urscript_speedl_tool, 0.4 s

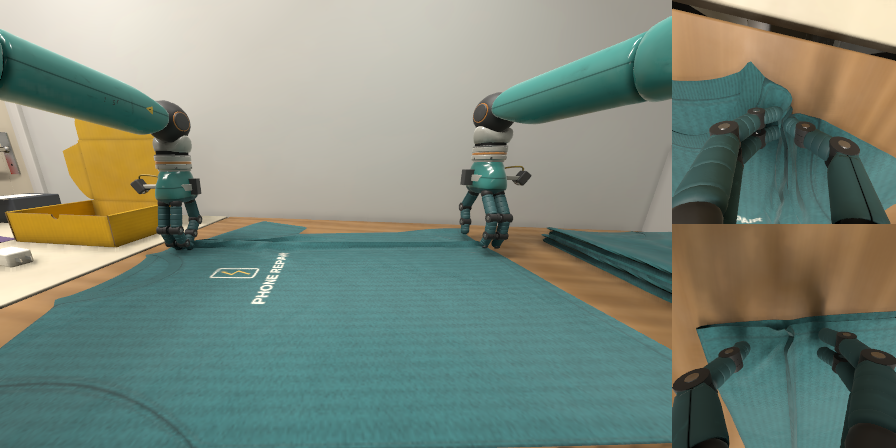R 299 151 483, 0 100 -2, 0 -2 -100, 76, tips 0 -47 146, 12 46 147, -12 46 146. L -314 167 473, -1 100 -1, 0 1 100, 0, tips 0 8 142, 12 -9 145, -12 -8 144. Base. Head 0 15. Camera 183, 0 26 97, 100 0 0

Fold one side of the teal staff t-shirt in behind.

speedl(in_tool([-0.003, -0.007, -0.004, -0.02, 0.00, 0.00]), a=5) # right
rq_move(100) # right
set_thumb([0.000, 0.000, 0.000]) # right
set_index([0.000, 0.000, 0.000]) # right
set_middle([0.000, 0.000, 0.000]) # right
speedl(in_tool([0.000, 0.000, 0.000, 0.00, 0.00, 0.00]), a=5) # left
rq_move(255) # left
set_thumb([0.000, 0.000, 0.000]) # left
set_index([0.000, 0.000, 0.000]) # left
set_middle([0.000, 0.000, 0.000]) # left
set_base([0.000, 0.000, 0.000])
set_head([0.00, 0.00])
